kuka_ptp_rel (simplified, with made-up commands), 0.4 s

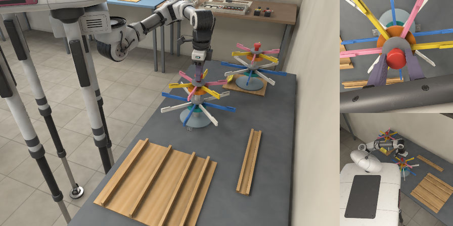R joints -33 101 72 125 71 98 117, 557 -193 1024, 0 0 -100, 52 86 0, 32. Torso joints 627. Base. Camera 206 -1048 1538, 20 77 -61, 96 -26 -1

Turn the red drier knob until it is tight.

PTP_REL {A1 -0.02, A2 -0.10, A3 -0.06, A4 0.12, A5 0.12, A6 0.04, A7 23.70}
GRIP(0.0)
